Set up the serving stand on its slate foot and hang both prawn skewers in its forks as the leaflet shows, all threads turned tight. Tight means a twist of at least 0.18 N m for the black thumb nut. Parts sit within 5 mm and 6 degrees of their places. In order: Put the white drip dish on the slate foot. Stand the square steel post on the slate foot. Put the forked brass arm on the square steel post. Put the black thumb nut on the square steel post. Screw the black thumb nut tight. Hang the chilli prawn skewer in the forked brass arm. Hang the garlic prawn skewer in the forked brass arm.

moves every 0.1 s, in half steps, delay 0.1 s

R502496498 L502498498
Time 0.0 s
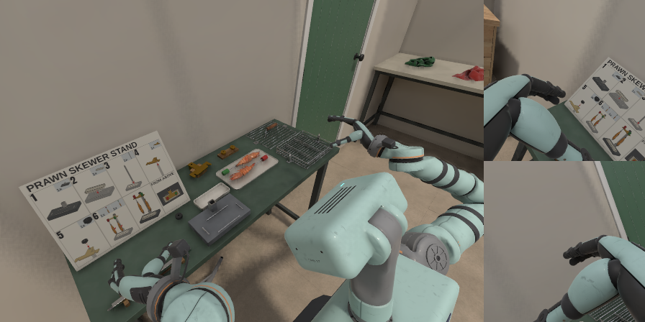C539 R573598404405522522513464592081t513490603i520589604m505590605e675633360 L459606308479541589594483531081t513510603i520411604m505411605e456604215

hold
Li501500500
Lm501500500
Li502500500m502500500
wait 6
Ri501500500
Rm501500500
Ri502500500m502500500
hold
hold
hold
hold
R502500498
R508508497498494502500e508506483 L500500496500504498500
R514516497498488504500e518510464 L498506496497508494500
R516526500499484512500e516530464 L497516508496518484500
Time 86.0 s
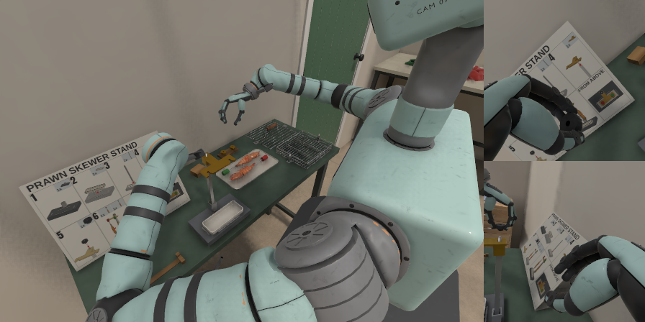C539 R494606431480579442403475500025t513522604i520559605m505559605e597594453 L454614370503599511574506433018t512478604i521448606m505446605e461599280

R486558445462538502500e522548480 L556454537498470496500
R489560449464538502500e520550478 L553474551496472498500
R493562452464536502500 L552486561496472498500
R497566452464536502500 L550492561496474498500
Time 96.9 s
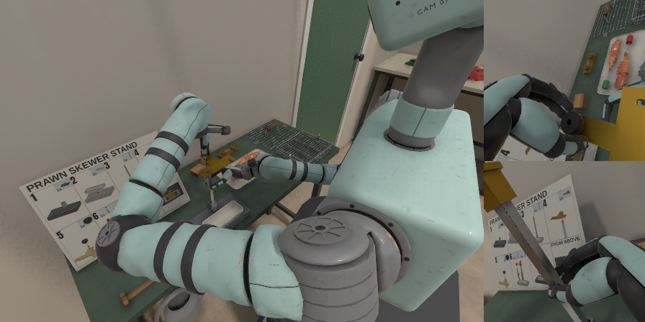C539 R478644394432531434431500572007t513531605i521550605m506550606e597643405 L477608393500600499523499403034t513484605i520437605m506438605e459585304

L504496500500394500500t500496500i500503500m500503500
L504496500500394500500t500495500i500505500m500505500
L502496500500404502500t500495500
L500496498498444502500t500495500i500505500m500505500
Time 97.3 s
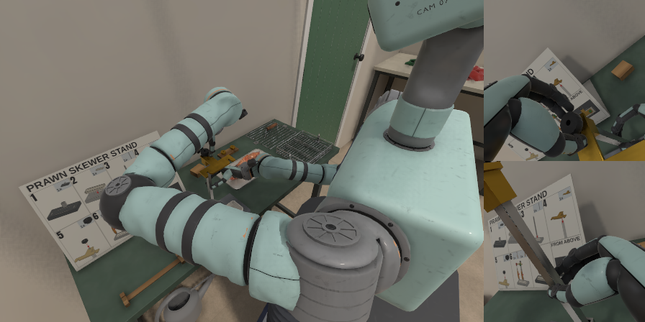C539 R478644394432531434431500572007t513531605i521550605m506550606e597643405 L477608393501600500587499450029t513481605i520440605m506440605e462572315

L502494498498482500500t500496500i500505500m500505500
Lt499500500i500505500
Li500500499m500505500
Lt500495499i500502500m500501500
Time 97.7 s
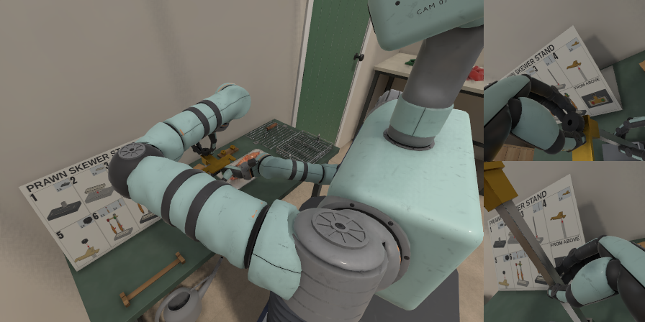C539 R478645395432531434431500572007t513531605i521550605m506550606e597643405 L477607394500600500596500474022t513479605i520444606m506445605e465564321

L502498498t501489498i499503499m500501499
L504498498t501488497i499504499m500501498
Li499505499m500503499
Lt501491498m500504499
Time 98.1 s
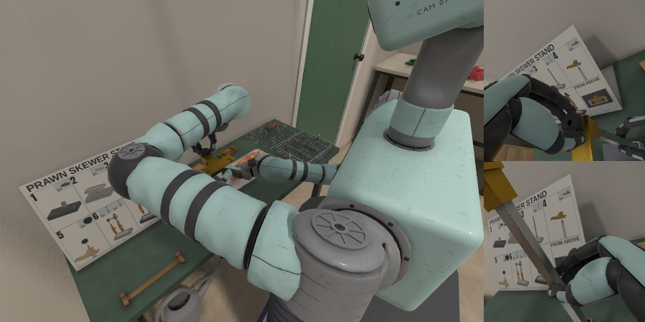C539 R478645395432531434431500572007t513531605i521550605m506550606e597643405 L477607393500600500596500473020t513478605i520445605m506445605e465564321

Rt503517494m499490495
Li499506498
hold
L502498498500528500500
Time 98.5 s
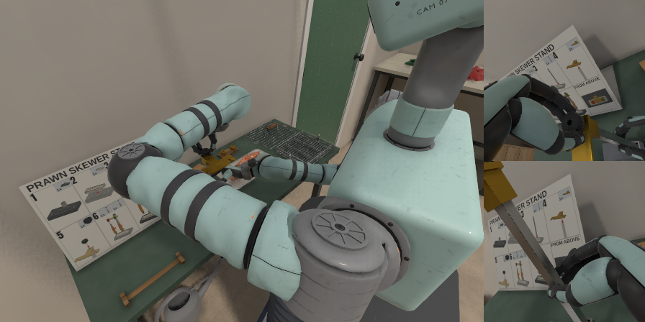C539 R478644395432531434431500572007t513531605i521550605m505550606e597643405 L477607393500600500596500473020t512478605i520445605m506445605e465564321

L502498498500572500500e477582450
L500498496500598500500
L499498494502606500500
L500498496502606500500
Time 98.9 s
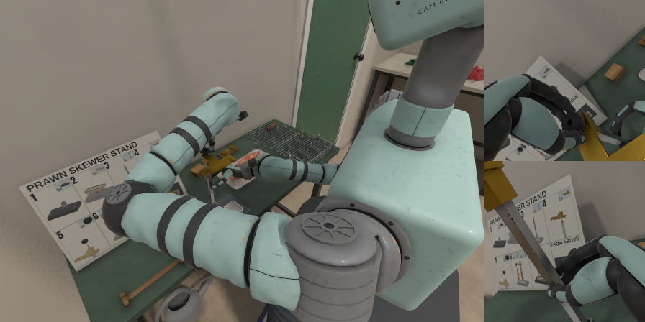C539 R478644395432531434430500572007t513530605i521550605m505550605e597643405 L477608393500600499567499426020t513478605i520445605m506446605e461577312

L500498498502606500500
L502498498502608498500e504542478
L502498498502606500500
L502496500502604500500e512514523
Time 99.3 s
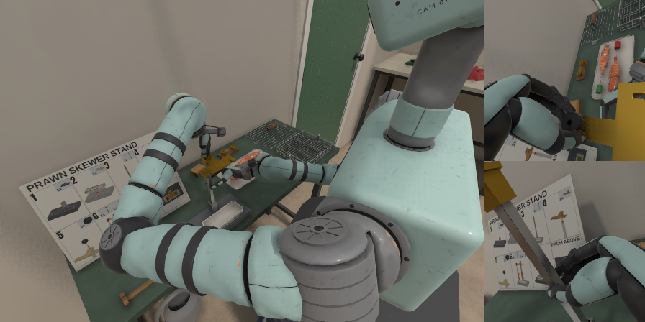C539 R478644394432531434430500572007t513530605i521550605m505550605e597643405 L477608393500600499491499400020t513478605i520445605m506446605e460588303

L502496498500606500500
L502498498500606500500
L502498500500606500500
L504496500500606500500
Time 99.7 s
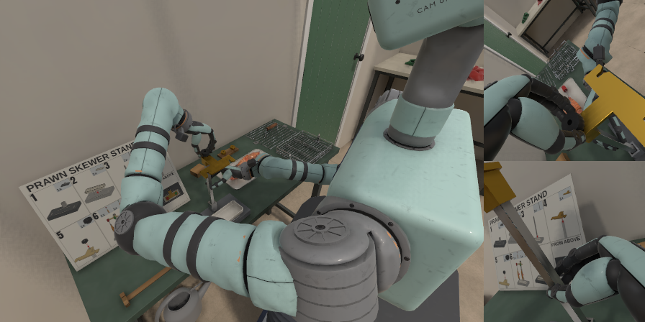C539 R478644394432531434431500572007t513530605i521550605m505550605e597643405 L477608393500600500421500438020t513478605i520445605m506446605e463588311

L504496500500604500500i500505499
L502498500500576502500t500496499i500503499m500501499
L502498500500532502500t500501500i499500500m500499500
L502498496498480502500i500499500e497518488
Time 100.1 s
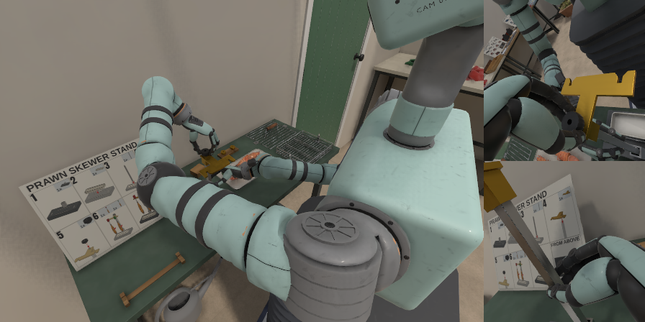C539 R478645395432531434431500572007t513530605i521550605m505550605e597643405 L477608394501600500400501498021t514478605i520444605m506445605e469579327

L501498494498428502500t500502500i500498500m500498500
L499498494500400502500t500502500i500498500m500498500
L500498496502394500500t500503500i500496500m500497500
L500498498502394500500t500504500i500496500m500494500
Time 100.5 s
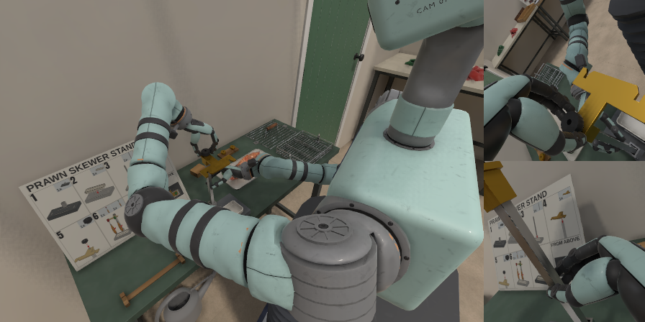C539 R478645395432531434430500572007t513530605i521550605m505550605e597643405 L477608394499600499411499454025t513480605i520443605m506443605e465586318

L502496498502394500500m500495500e482520442
L504496498502394500500i500498500
L504496500502394500500
L504498500502396500500e491478493
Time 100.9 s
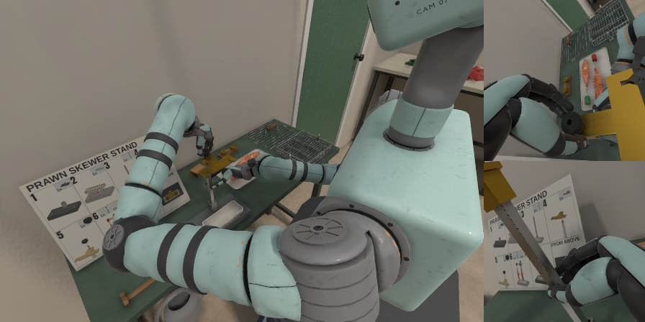C539 R478644395432531434430500572007t513530605i521550605m505550605e597643405 L477608393499600499483499401033t513484605i520439605m506438605e461589304

L504496498502396500500t499500500
L502496498502394500500
L502496500500394500500t500498500i500501500
L504496500500394500500t500494500i500505500m500505500
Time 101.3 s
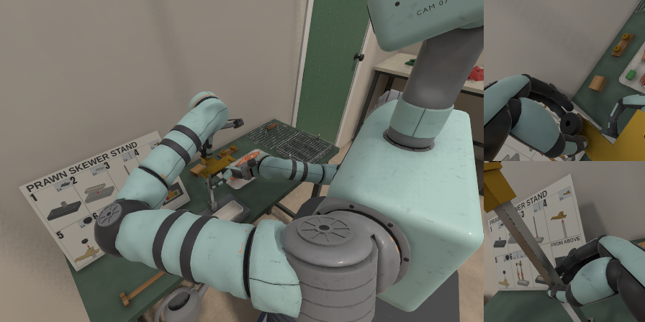C539 R478644394432531434430500572007t513530605i521550605m505550605e597643405 L477608393500600500560500420033t513484605i520438605m506438605e460581307

L504496500500394500500
L502496500500422502500t500495500i500505500m500505500e528436559
L502494498498466502500t500495500i500505500m500505500
Lt500500499i500505500m500505500
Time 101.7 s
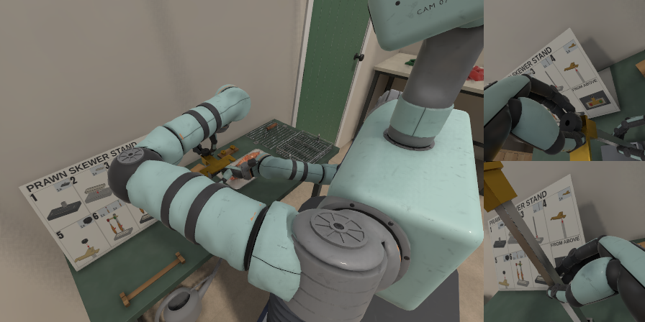C539 R478644395432531434431500572007t513530605i521550605m505550605e597643405 L477608394500600501596501473023t513479605i520444605m506443605e464566320

Li500503500m500505500
Lt500495499m500501499
Lt501489498i500502499m499501499
L502498500500512500500t501488498m499502499
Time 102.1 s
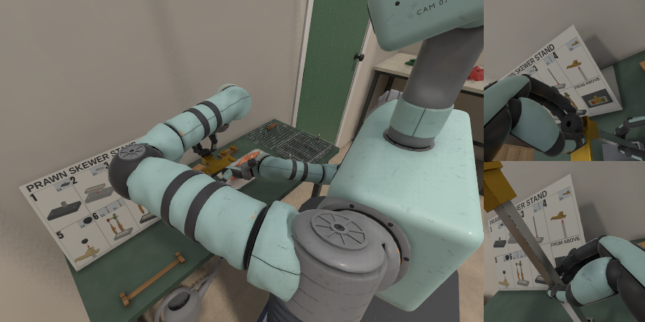C539 R478644395432531434431500572007t513530605i521550605m505550605e597643405 L477608393500600500596500474022t513480604i520446606m506445606e465565321

Rt503518493i498492497m500491496 L502498500500550500500i499504499m500504499
L504498496500588498500
L499498494500604500500t500492498m500505498
L497498494502606500500
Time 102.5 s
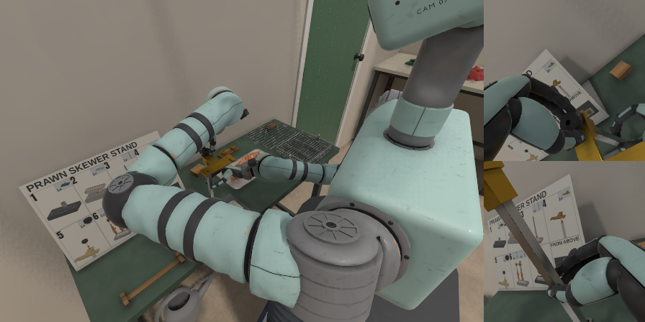C539 R478645395432531434431500572007t513530605i520550605m506550605e597643405 L477608394500600499574499433020t514477604i520445606m506444606e461574314

L500498496502606500500e495562450
L502498498502606500500
L502498500500606500500
L500496500500606500500e511522511
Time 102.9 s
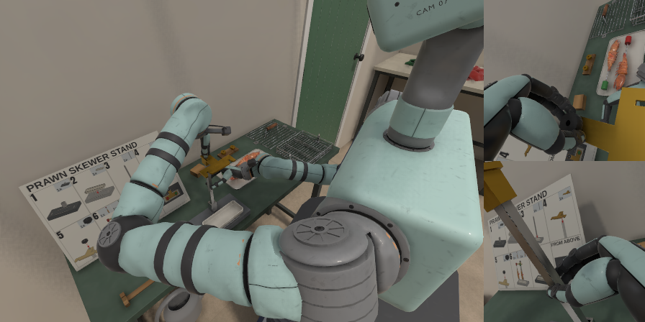C539 R478645395432531434431500572007t513530605i520550605m506550605e597643405 L477608393499600499502499400020t514478604i520445606m505445605e460587304

L500496500502606498500
L502498500500606498500
L504496498500606498500t498491498m500503499
L504496498500608498500
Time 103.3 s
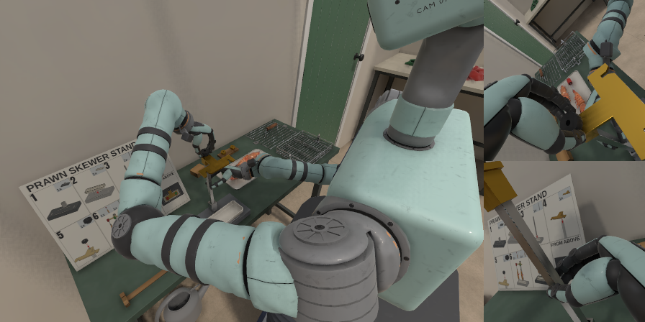C539 R478645395432531434431500572007t513531605i520550605m506550605e597643405 L477608393499600499429499430020t514478604i520445606m505445605e462589309

L504496500500608500500
L504496500500596500500t499494499i500503499m500503499
L504496500500556500500t500498500i500501500m500501500
L504496500500508500500t501501500i500499500m500499500
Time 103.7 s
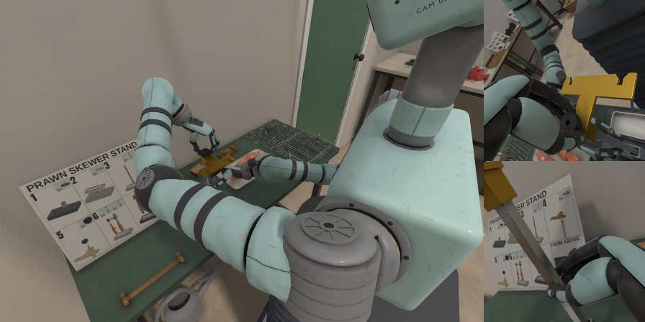C539 R478645395431531434431500572007t513531605i520550605m506550605e597643405 L477608394501600500400501496021t513478605i520445606m505444605e469579326

L502496496498454502500t501501500i500498500e485530469
L499498494498412502500t500502500i500498500m500498500
L499498494500396500500t500503500i500497500m500498500
L500496496502394500500t500505500i500493500m500495500
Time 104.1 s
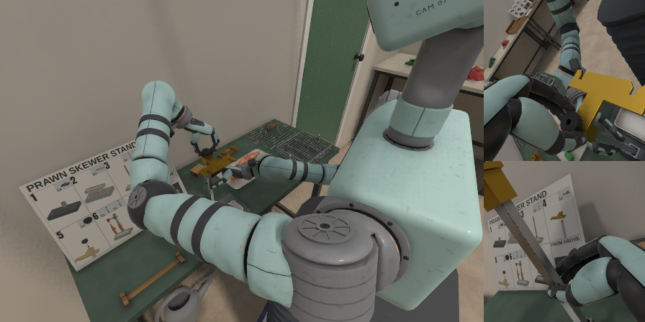C539 R478645395432531434430500572007t513530605i520550605m506550606e597643405 L477608394499600499411499455025t513480605i520443606m505443605e466584320

L502496498502394500500i500495500
L504496498502394500500t500502500e484512445
L504498500502394500500
L504496500502394500500
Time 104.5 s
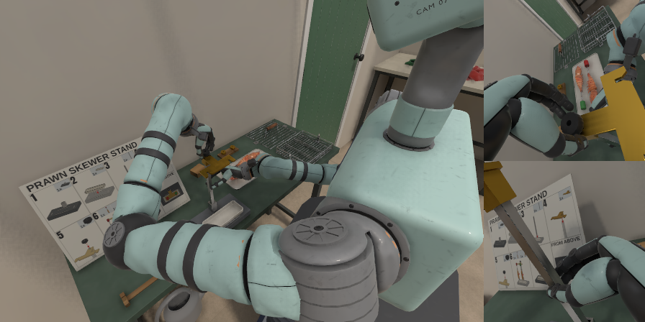C539 R478644394432531434430500572007t513530605i520550605m506550606e597643405 L477608393500600499473499404033t513484605i520437606m505438605e461589305

L504496498502396500500e494472505
L502498498502396500500
L502498500500394500500
L502496500500394500500t500495500i500505500m500504500
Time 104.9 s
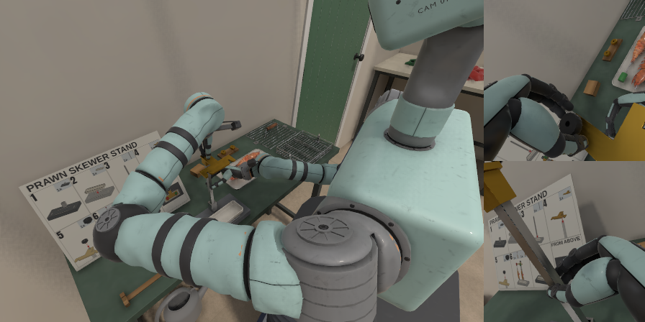C539 R478644394432531434430500572007t513531605i520550605m506550606e597643405 L477608393501600500551499414033t513484605i520437606m505438605e459582305

L502496500498394502500t500493500i500507500m500505500
L502496500498404502500i500507500m500505500
L502494498500444502500t500494500i500507500m500505500
Lt500500499i500507500m500505500
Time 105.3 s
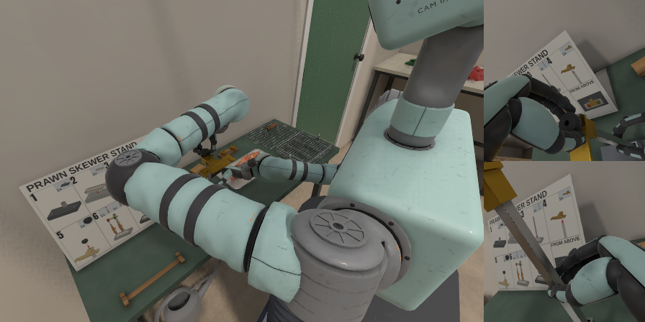C539 R478645395432531434431500572007t513531605i520550605m506550606e597643405 L477608394500600501595500470023t513479605i520444606m505443606e464566319

L502496496498498500500i500503499m500506499
Lt500495499i500504499m500502499
Lt501488497i499504498m500502498
L502496498500510500500
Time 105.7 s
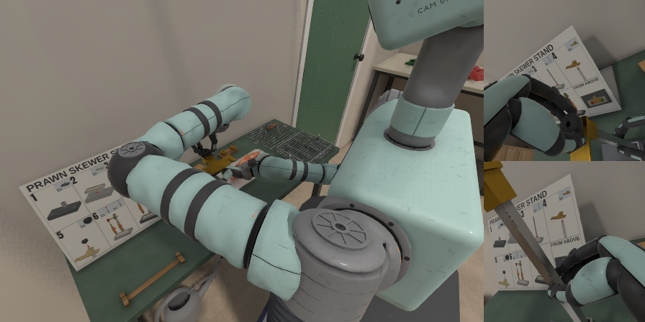C539 R478645395432531434431500572007t513530605i520550605m506550605e597643405 L477608394500600500596500473021t513479605i520447606m505445606e465564321

L504496498500550500500t501489498m500503499
L504496496500588498500i499506498m500504499e474588440
L499496494500602498500t500491498
L497498494502606500500
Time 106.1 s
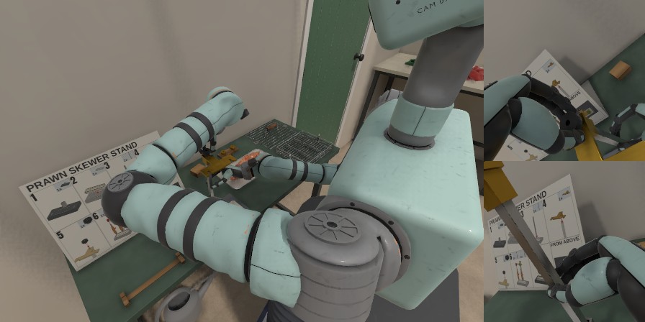C539 R478645395432531434430500572007t513530605i520550605m506550605e597643405 L478608394501600499574498433020t513477605i520446606m505444605e461574314

L500496496502606500500
L500496498502606500500
L500496500502608500500e505536487
L502496500502606500500
